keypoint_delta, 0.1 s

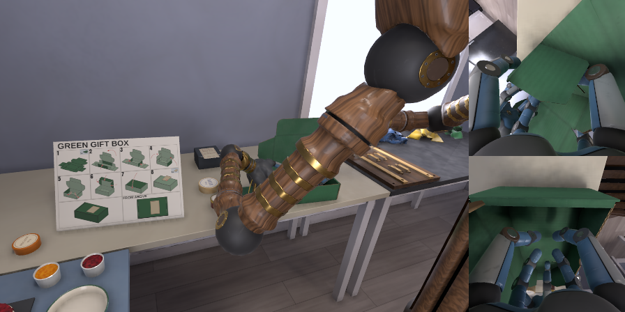R 345 572 965, -20 98 -5, -50 -14 -86, 40, tips 0 -30 179, 29 0 179, 0 30 179, -30 0 179. L 226 581 933, 79 58 22, -55 82 -16, 55, tips 0 45 176, 81 -1 181, 0 -30 179, -104 3 179. Base. Camera 632, 2 44 90, 100 -4 0

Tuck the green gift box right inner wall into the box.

R501516503499499501499499501t500499500i500500500m500501500r500500500 L499506500496508500507489503t500511502i489501500m500500500r502499501 B500500500
